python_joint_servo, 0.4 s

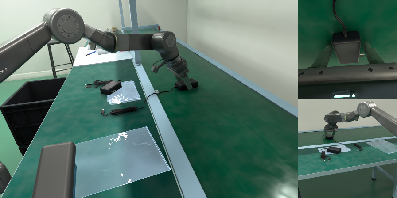R joints 17 78 22 -8 56 20, 848 -336 768, 36 -23 -91, 55 83 0, 75. Torso joints 355. Camera 84 -703 1133, 71 54 -46, 57 -82 -7
arm.servo_j([0.296, 1.364, 0.377, -0.142, 0.979, 0.342])
arm.gripper.move(0.075)
torso.move(0.355)

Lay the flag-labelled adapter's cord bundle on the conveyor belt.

arm.servo_j([0.293, 1.309, 0.443, -0.145, 0.969, 0.348])
